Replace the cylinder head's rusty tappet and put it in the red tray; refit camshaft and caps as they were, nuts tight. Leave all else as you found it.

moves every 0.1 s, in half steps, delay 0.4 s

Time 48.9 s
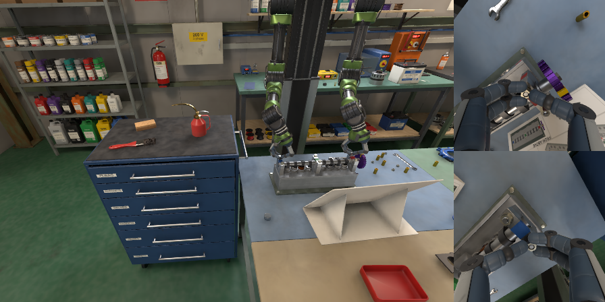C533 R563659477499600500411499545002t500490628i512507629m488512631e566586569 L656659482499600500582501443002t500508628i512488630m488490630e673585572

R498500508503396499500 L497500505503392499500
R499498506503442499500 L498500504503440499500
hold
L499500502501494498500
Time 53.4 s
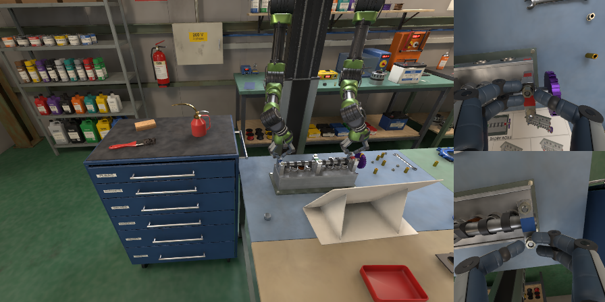C533 R563658478499600501401499512012t500485628i512512630m488517631e564585562 L656658482499600501597501475016t500516629i512482631m488485630e670584565

R500500496496602500500t500499500i500495500m500494499 L498500495495602502500t500495500i500505500m500505500
R498500499496562500500i500499500m500494500 L498500499495562502500t500495500i500500499m500505500
R500500500496524500500t500503498i500498499m500497498 L500502500497524501500t500495500i500500499m500506500
R501498498497502501500t500508496i500496497m500496497 L501500498497500501500t500495500i500500499m500500499
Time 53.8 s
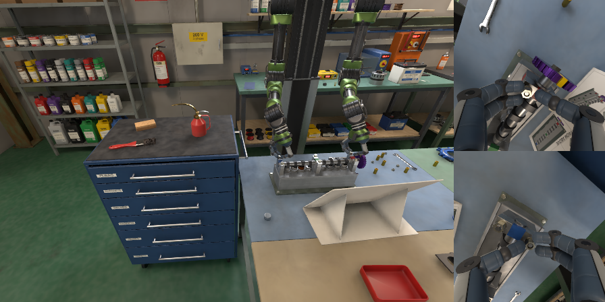C533 R562658477499600502435498576011t500486629i512512630m488515631e567586574 L655658482500600502553502415015t500516629i512485631m488484631e675586577

R503498495497482501500t500511494i500494496m500494495 L504498497500478500500t500498498i500503498m500502498
R504496497499448502500t500506497i500496498m500495497 L504498500500444500500t500495496i500507497m500505497
R504496500500414500500t500505497i500495497m500493496 L506498501500412500500t500493494i500510496m500508496
R505496503498386499500 L505498503500384500500i500509496m500508496
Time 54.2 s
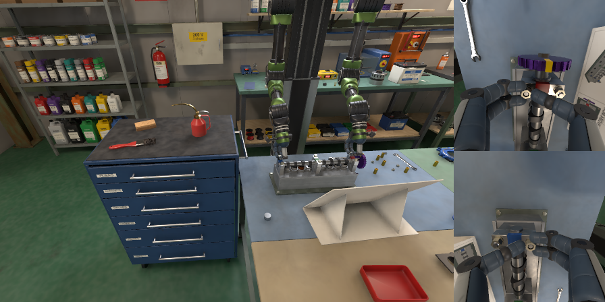C533 R562659477500600501484499599006t500486629i512509631m488511632e568586578 L655659481500600500501500400005t500510630i512487631m488490631e677586581

R505496503499370497500t500506497i500495497 L507496504500368500500t500493495i500509496
R506496506499360497500t500507496i500494496m500492496 L506496506500358500500
R505496507499358497500 L505496507499356497500m500506497
R504496509499356497500 L504496509499354497500
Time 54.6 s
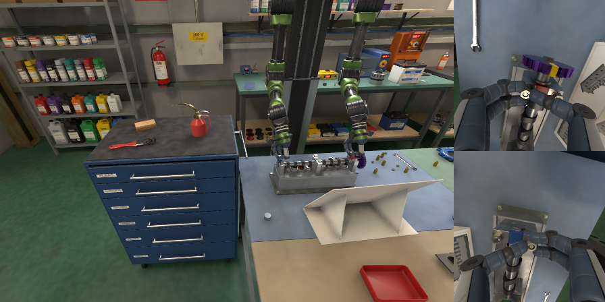C533 R562659477499600501460498592003t500490628i512508630m488511631e568586576 L655659481500600501527501404002t500508628i512487631m488490630e676586579

R503496511501358498500i500493496 L502498510501354498500
R502498510500358500500 L500498509500354500500
R500498509503362499500 L496500507503358499500
R498498508503396499500 L497500505503394499500
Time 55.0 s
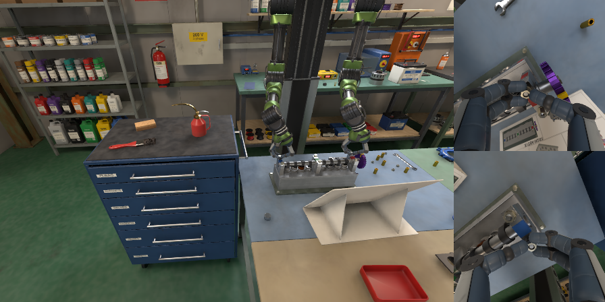C533 R563659477499600501411499545002t500490628i512508630m488511631e565585566 L656659482499600501582501443002t500508628i512488631m488491630e672585569

R499498506503442499500 L498500504503440499500
hold
hold
hold
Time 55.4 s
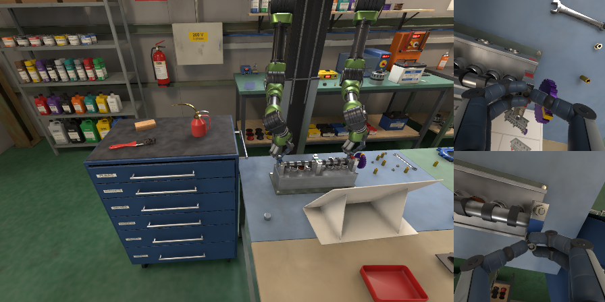C533 R563659478499600499412499453002t500490628i512508630m488511630e563583553 L656659483499600499593501536002t500509628i512488631m488492630e668581556

R499498506500506500500t500506497i500494497m500493497
R500498504500516500500t500503499i500498499m500497499
R500496504500552500500t500499500i500501500m500501500
R499494502500592500500t500498500i500502500m500502500
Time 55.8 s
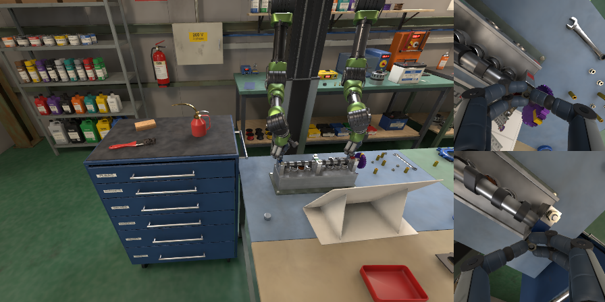C533 R563659478500600500427500432002t500490628i512508630m488511631e563581549 L656659483500600500581500559002t500509628i512488630m488492630e667580552

R499494502500622500500t500496500i500504500m500503500
R498496499498634499500t500499501i500496500m500499499
R498498499498636499500t500502500i500499500m500497499
R498500499498630499500t500506497i500495498m500494497
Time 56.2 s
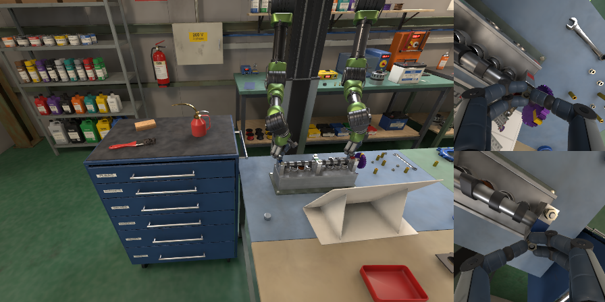C533 R563659478500600500417500444003t500489628i512508630m488512631e563582550 L656659483500600500581500559002t500509628i512488630m488492630e667580552

R500502500498590499500t500509495i500495497m500492496
R502502501498544499500t500509494i500495497
R502500501498510499500
R502500501498490499500 Lt500491494i500507497
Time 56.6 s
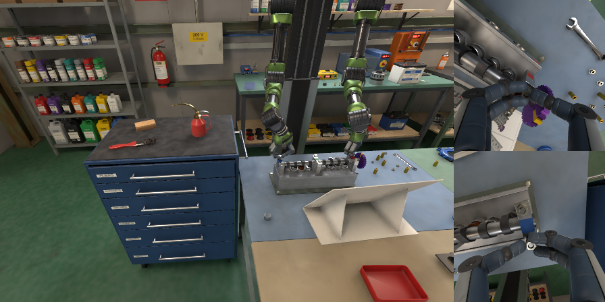C533 R563658477499600501401499517005t500487629i512507630m488512631e564585561 L656659483500600500581500559002t500509628i512488631m488492630e667580552

R503498504498454499500t500508496
R504498505498414499500
R503498506499384497500
R503498506501372498500t500506497m500494497
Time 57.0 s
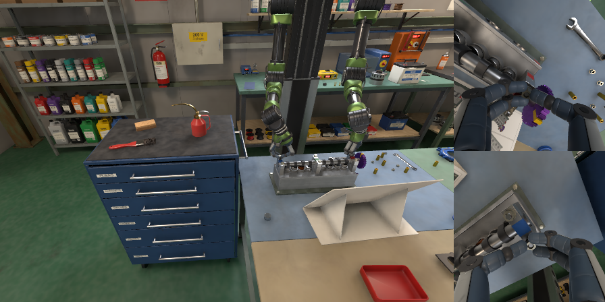C533 R563659477499600501410499543003t500489628i512507629m488511630e565586567 L656659483500600500581500559002t500509628i512489631m488492630e667580552

R501500507501370498500t500507496i500494497m500493496
R499502506501376498500m500492496
R500502504501414498500
R502500505503456499500
